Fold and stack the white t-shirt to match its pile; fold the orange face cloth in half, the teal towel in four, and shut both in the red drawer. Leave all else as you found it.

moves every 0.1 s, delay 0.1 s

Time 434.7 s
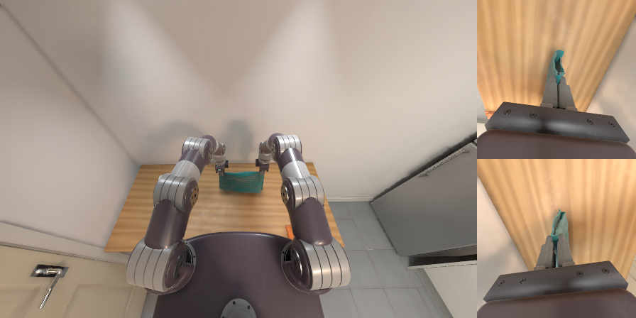C551 R540710387500600500502500400011e545602338 L478710382501600500498500600006e471602334 E500552

R500502501 L499502498
R500505496 L499505496
R500508492 L500508494
R500509490 L500509492
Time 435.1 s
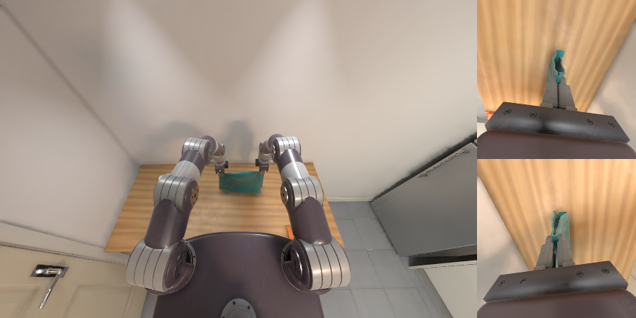C551 R540712386500600500502500400011e545604338 L478712381501600500498500600006e471603334 E500552

R500510488 L500510490
R500509487 L500509490
R500508486 L500508490
R500507487 L500508490
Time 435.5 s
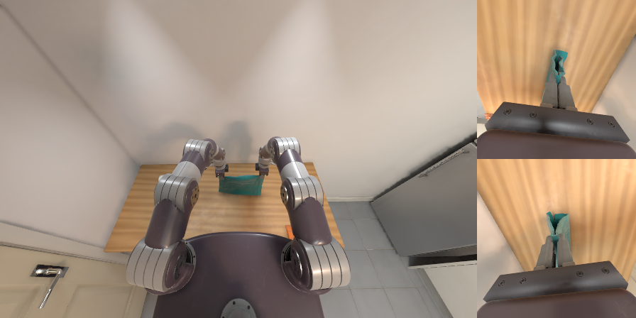C551 R540717381500600500502500400011e544604338 L478717378501600500498500600006e471605334 E500552

R500508486 L500508489
R500507486 L500508489
R500505488 L500506491
R500504491 L500504493
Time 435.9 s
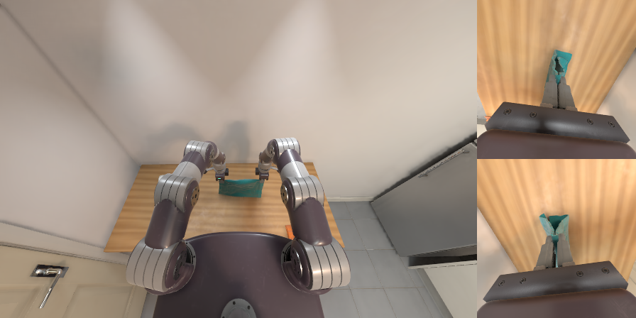C551 R540720376500600500502500400011e544604338 L478720374501600500498500600006e471606334 E500552

L499502495
R500500498
hold
hold
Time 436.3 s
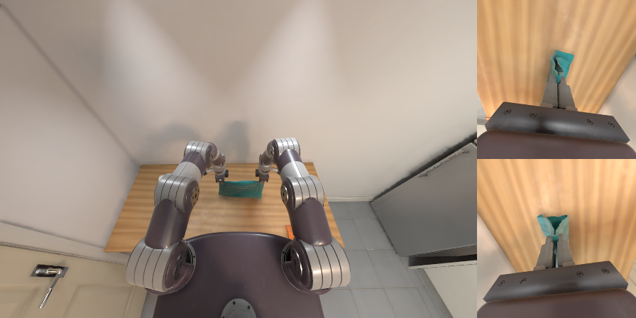C551 R540721375500600500502500400011e544604338 L478721373501600500498500600006e471606334 E500552

hold
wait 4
R500497497
R500496495 L500498498
R500494493 L500497498
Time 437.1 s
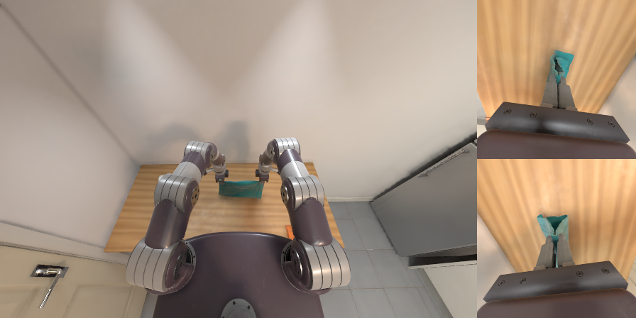C551 R540720374500600500502500400011e544603338 L478721373501600500498500600006e471606334 E500552

R499493491 L500497498
R499492491 L500497498
R500492491 L500497498501500501500
R500492491 L500496499
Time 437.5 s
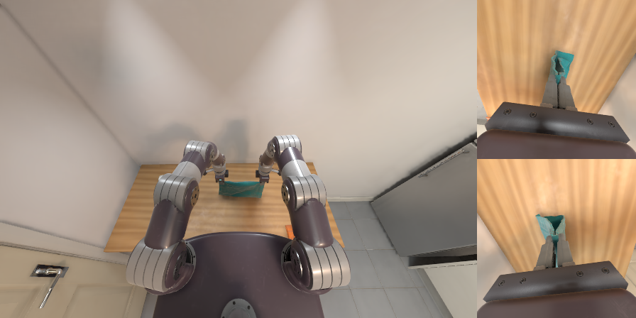C551 R540717371500600500502500400011e544599337 L478720372500600500499500600006e472605333 E500552

R500492492500501501500
R499494492 L500497498
R499495494
hold
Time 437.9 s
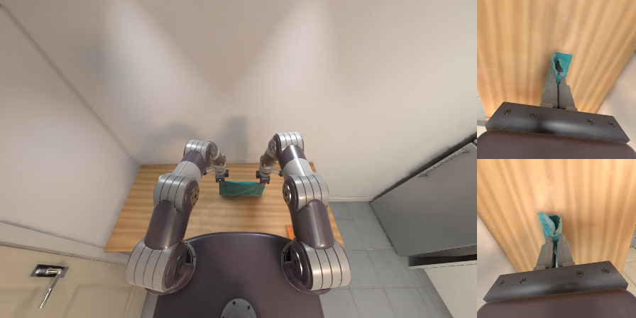C551 R540715369500600500501500400011e544596336 L478719372500600501498499600007e472604333 E500552

hold
hold
hold
hold
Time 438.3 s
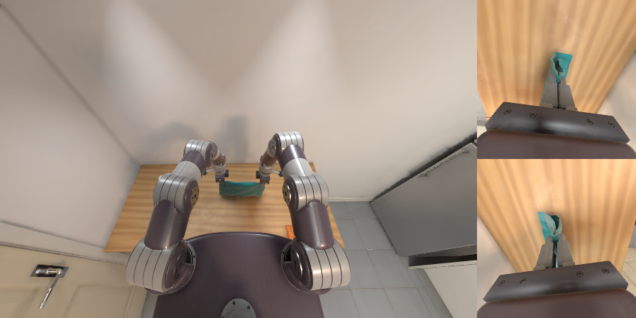C551 R540715369500600500501500400011e544596336 L478719372500600500498500600007e472604333 E500552

hold
hold
hold
hold
R500504496 L500502495
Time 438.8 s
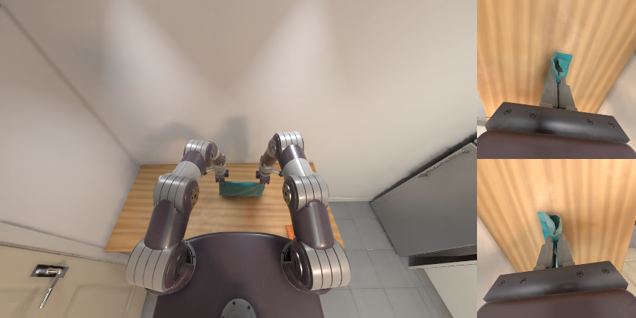C551 R540715369500600500501500400011e544596336 L478719372500600500498500600007e472604333 E500552

R501509493 L499507490
R501515491 L499511486
R500519489500499500500 L499514483
R500521489 L500515482
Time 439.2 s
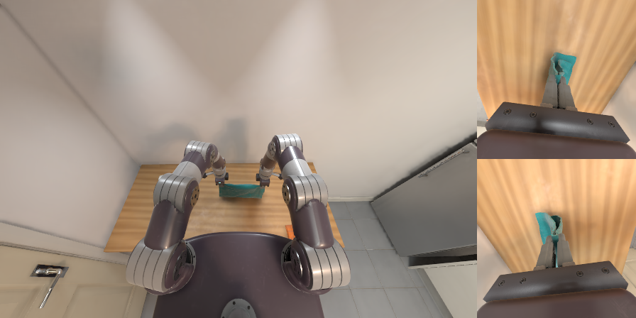C551 R540721366500600500501500400011e544600337 L478724368500600500498500600006e472606333 E500552

R500521488 L500516481
R500519487 L500515482
R500519485 L499515482499500499500
R500518484 L499515482
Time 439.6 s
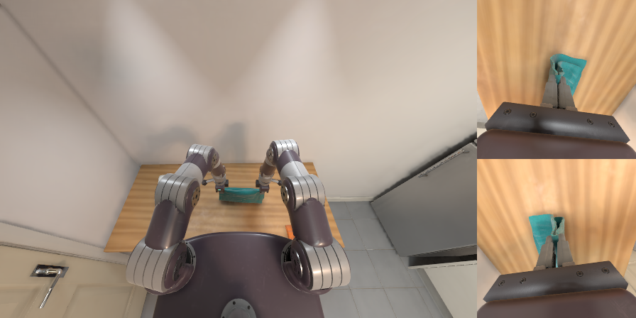C551 R540730361500600500502500400011e543607337 L478731360500600500499500600006e473610332 E500552

R500517483 L499516482500500500500
R500516483 L500516481
R500516481 L500515482
R500516481 L500516482
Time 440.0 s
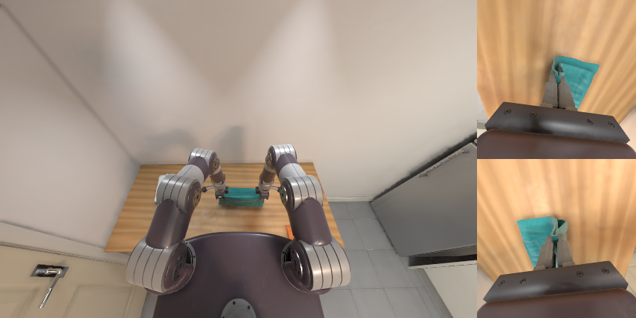C551 R541738354500600500502500400011e543613337 L478738353500600500499500600006e474614332 E500552

R499516482 L499516482
R499516482 L499516483
R499516482 L499516482
R500516482 L500516482
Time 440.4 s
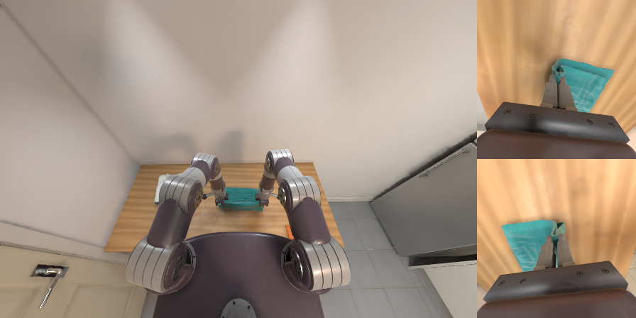C551 R541745346500600500502500400011e542619336 L478745346500600500498500600006e475620330 E500552

R500515483 L500515483
R500513485 L500512485
R500510488 L500509489
Re498504506 L500505494
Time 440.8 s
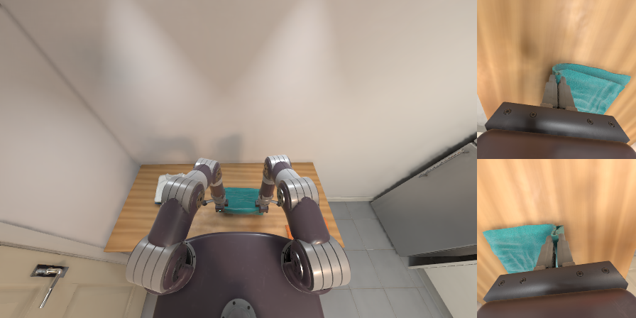C551 R541751341500600500502500400011e541624334 L478751340500600500498500600006e476625329 E500552

R500500498
R500499499
hold
hold
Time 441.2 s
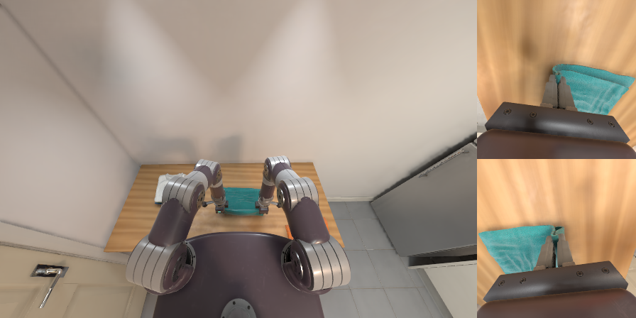C551 R541752340500600500502500400011e541625334 L478752340500600500499500600006e476625329 E500552

R500502497 L500501497
R500505495 L500504494
R500508492 L499508492
R500510491501500499500 L499510490
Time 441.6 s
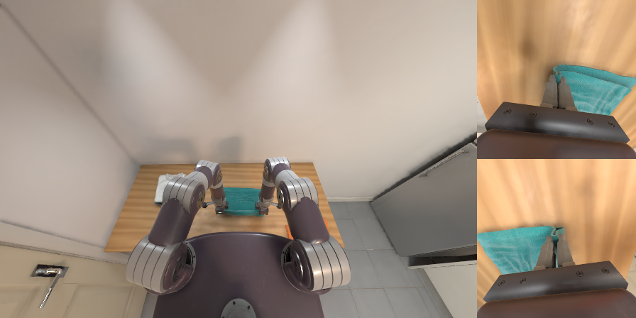C551 R541754338500600500502500400011e541627334 L478754338500600500498500600006e476627328 E500552

R500511490 L499511489
R499511489 L500511491
R499508491 L500509491
R500506493 L500506493
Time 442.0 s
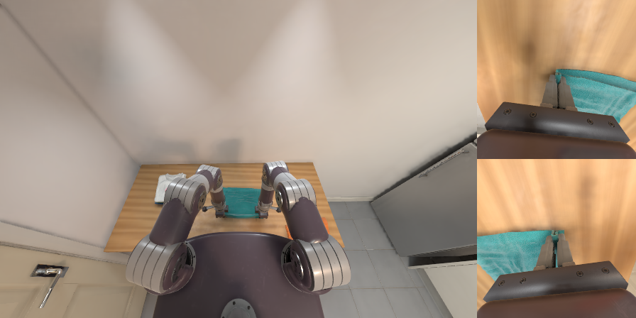C551 R541759335501600500502500400011e540631332 L478758334500600500498500600007e476632326 E500552

R500503496 L500503496
Le503501512
Le503500513
Le503500514
Le503500514
Le503500514
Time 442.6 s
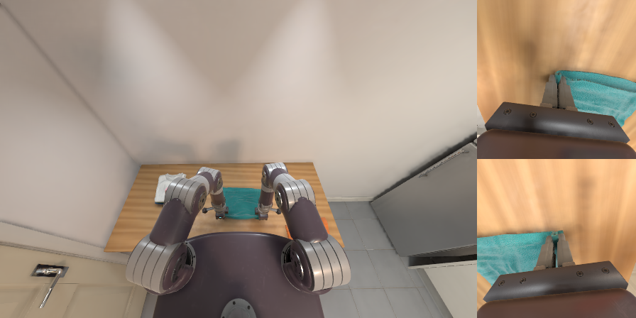C551 R541759334501600500502500400011e540632332 L478759334500600500498500600007e476633325 E500552

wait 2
L499500499
L499499499
R500500499500500500510 L500499498500500500508
R500500498500500500504 L500500496
L500500496500500500510
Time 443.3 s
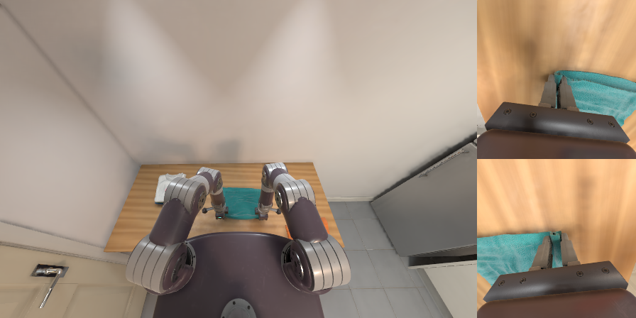C551 R541760334501600500502500400021e540633332 L478759333500600500498500600020e476633325 E500552

R500499497500500500497 L500499497
R500499496500500500504 L500499497500500500505
R500499496 L500499497
R500499497500500500509 L500500497500500500505
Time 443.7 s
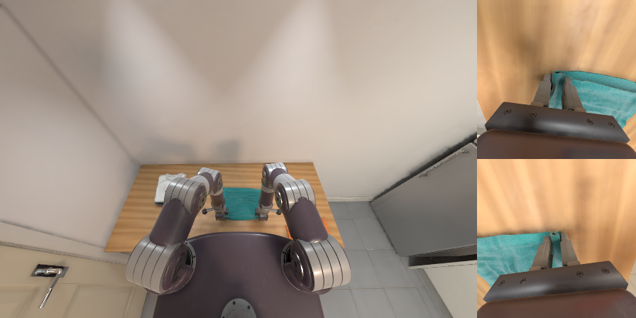C551 R541760333501600500502500400025e540633332 L478759332500600500498500600025e476632324 E500552

R500499497 L500500497
R500500497500500500505 L499500496500500500505
R500500497 L500500497
R499500497500500500505 L500500497500500500505
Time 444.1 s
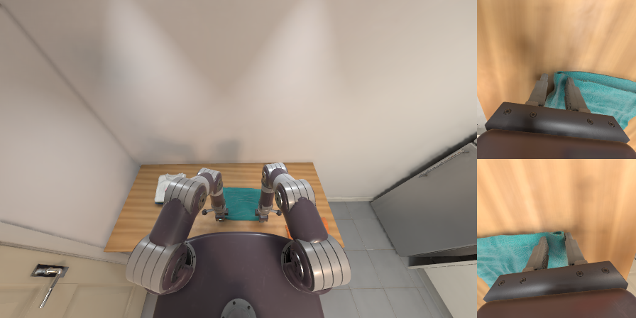C551 R541760332500600500502500400035e540633332 L478759331500600500498500600035e477633324 E500552

R499500496 L500500497
R500500497 L500500497
hold
hold
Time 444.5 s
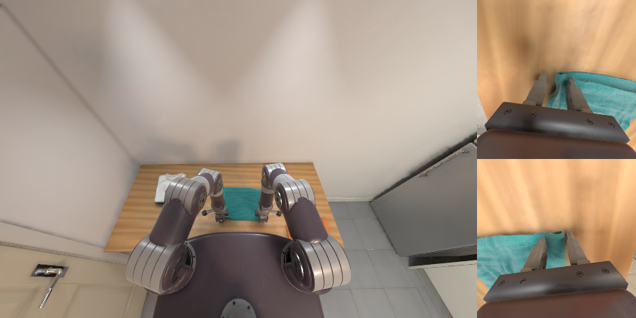C551 R541760331500600500502500400040e540633332 L479760330500600500498500600040e477633323 E500552

hold
R500491499500503500500 L499495499
R500481499500507500500 L499491499500500500503
R502472499500512500500 L500486499500501500500
R503467500500515500500 L500482499
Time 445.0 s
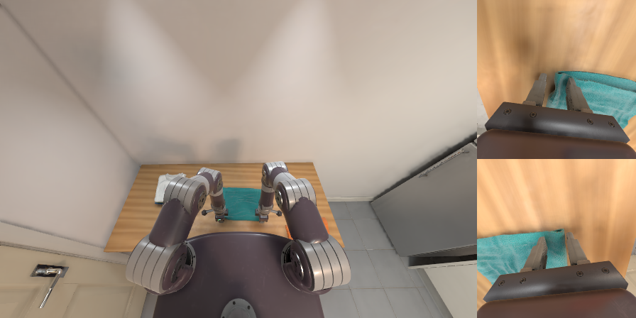C551 R541755331500600500495500400040e540626333 L478757330500600500498500600043e477630324 E500552

R505472500500516500500 L500480500500502500500
R507480500500516500500 L500481501500502500500
R509484500500515500500 L499481503500503500500
R510485501500515500500 L498482505500503500504
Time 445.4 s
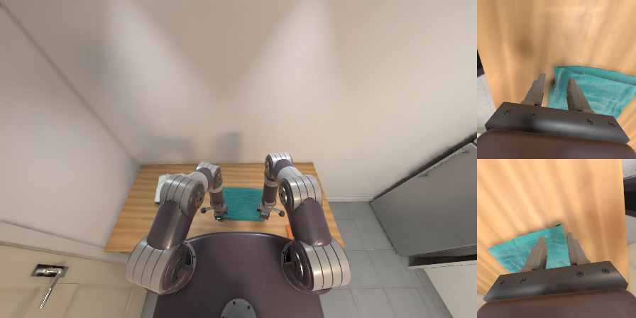C551 R543744332500600500472501404040e543616334 L478749331500600500501500600043e477622325 E500552

R511486500499516500500 L498483507500505500500
R511486500499516500500 L498484508500506500500
R510486501500516500500 L497484510500506500500e492488489
R510486501500516500500 L497485510500506500503
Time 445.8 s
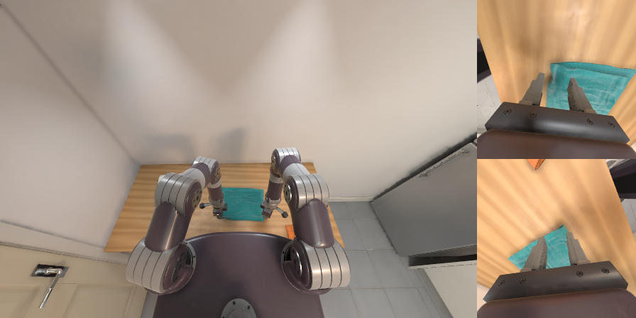C551 R548738332500600500448500415040e548611334 L477742335500600500510500600047e474616324 E500552

R510486500500515500500 L497484510500506500500
R511486500500515500497 L497485510500506500500
R511486501500516499497 L497485512500506500500
R511486501500516499500 L496485511500506500504
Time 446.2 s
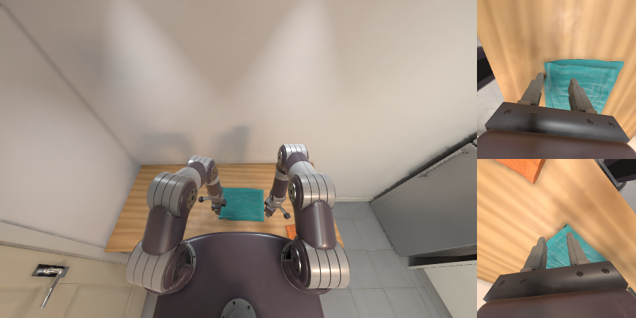C551 R553733333500600500432500427037e553606335 L476737339500600500518500598050e472611324 E500552

R510486500500515500500e505493498 L496485510500506500500e494490498
R510486501500515500500 L497485510500507500500
R511486500500516500500 L497485510500507500500
R511486500500516500500 L497485511500506500503
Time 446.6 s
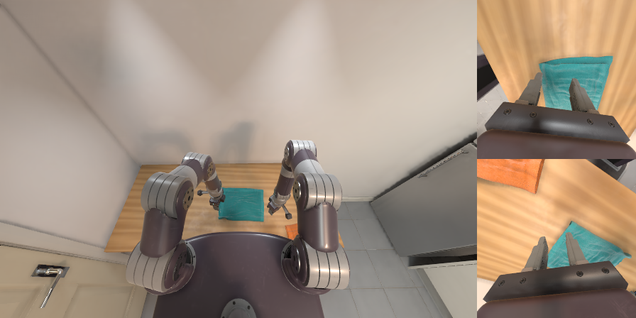C551 R558727334500600500415500447037e558600334 L474730344500600500528500596054e470606323 E500552

R510486501500515500500 L497485511500506500500
R510486500500515500500 L496485511500506500500
R510486500500516500500 L496484511500506500500
R510486501500516500500 L497484510500506500504
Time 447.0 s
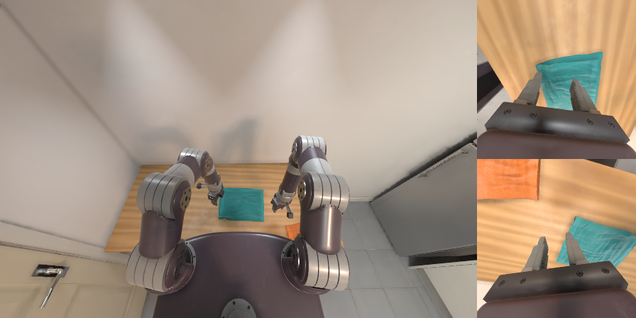C551 R562722334500600500407500465037e562594332 L473725349500600500536500593057e469602324 E500552

R511486500500515499500 L497485510500506500500
R511486501500515499500 L497485511500506500500
R510486500500516500500 L496485511500506500500
R510486501500516500500 L496485511500507500503
